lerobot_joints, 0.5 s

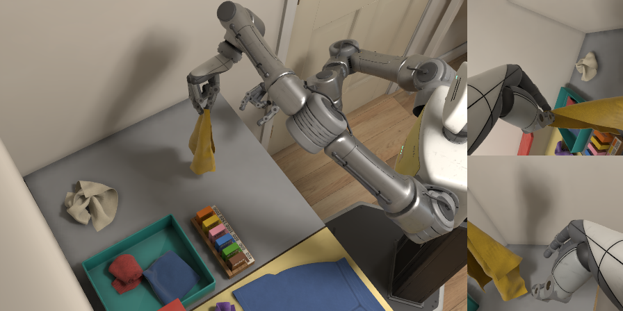R joints 42 41 -51 140 2 -83 129, 581 -45 176, 45 74 -50, 87 -48 8, 34, tips 13 16 134, 16 85 136, 7 47 81, -11 43 71. L joints 126 27 -105 55 -97 106 -124, 686 104 348, -20 55 -81, -87 -49 -11, 0, tips 17 -43 134, 18 -59 135, 7 -49 68, -11 -47 60. Torso joints 578. Base. Camera 452 919 1504, 9 -52 -85, -96 -26 6
{"right_j1.pos": 41.9, "right_j2.pos": 41.1, "right_j3.pos": -51.0, "right_j4.pos": 139.9, "right_j5.pos": 1.9, "right_j6.pos": -83.2, "right_j7.pos": 129.5, "right_grip.pos": 33, "right_thumb_x.pos": 12.9, "right_thumb_y.pos": 16.2, "right_thumb_z.pos": 134.3, "right_index_x.pos": 16.3, "right_index_y.pos": 85.4, "right_index_z.pos": 135.6, "right_middle_x.pos": 6.7, "right_middle_y.pos": 47.4, "right_middle_z.pos": 80.5, "right_ring_x.pos": -10.8, "right_ring_y.pos": 43.1, "right_ring_z.pos": 71.5, "left_j1.pos": 125.7, "left_j2.pos": 27.3, "left_j3.pos": -105.5, "left_j4.pos": 55.1, "left_j5.pos": -97.3, "left_j6.pos": 106.4, "left_j7.pos": -124.0, "left_grip.pos": 0, "left_thumb_x.pos": 17.3, "left_thumb_y.pos": -42.9, "left_thumb_z.pos": 133.8, "left_index_x.pos": 17.6, "left_index_y.pos": -59.2, "left_index_z.pos": 134.6, "left_middle_x.pos": 6.8, "left_middle_y.pos": -49.0, "left_middle_z.pos": 67.7, "left_ring_x.pos": -10.9, "left_ring_y.pos": -47.0, "left_ring_z.pos": 60.1, "t1.pos": 577.6, "forward.pos": 0.0, "left.pos": 0.0, "turn_left.pos": 0.0}

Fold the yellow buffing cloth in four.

{"right_j1.pos": 40.1, "right_j2.pos": 30.9, "right_j3.pos": -53.7, "right_j4.pos": 136.4, "right_j5.pos": -11.8, "right_j6.pos": -86.8, "right_j7.pos": 139.1, "right_grip.pos": 33, "right_thumb_x.pos": 12.7, "right_thumb_y.pos": 16.1, "right_thumb_z.pos": 134.2, "right_index_x.pos": 16.2, "right_index_y.pos": 84.9, "right_index_z.pos": 135.6, "right_middle_x.pos": 6.7, "right_middle_y.pos": 47.4, "right_middle_z.pos": 80.5, "right_ring_x.pos": -10.9, "right_ring_y.pos": 43.4, "right_ring_z.pos": 71.1, "left_j1.pos": 129.3, "left_j2.pos": 22.5, "left_j3.pos": -116.8, "left_j4.pos": 50.4, "left_j5.pos": -89.9, "left_j6.pos": 110.7, "left_j7.pos": -128.9, "left_grip.pos": 0, "left_thumb_x.pos": 19.3, "left_thumb_y.pos": -58.9, "left_thumb_z.pos": 127.8, "left_index_x.pos": 19.7, "left_index_y.pos": -45.6, "left_index_z.pos": 129.1, "left_middle_x.pos": 6.7, "left_middle_y.pos": -48.1, "left_middle_z.pos": 68.0, "left_ring_x.pos": -10.9, "left_ring_y.pos": -47.1, "left_ring_z.pos": 60.1, "t1.pos": 577.1, "forward.pos": 0.0, "left.pos": 0.0, "turn_left.pos": 0.0}
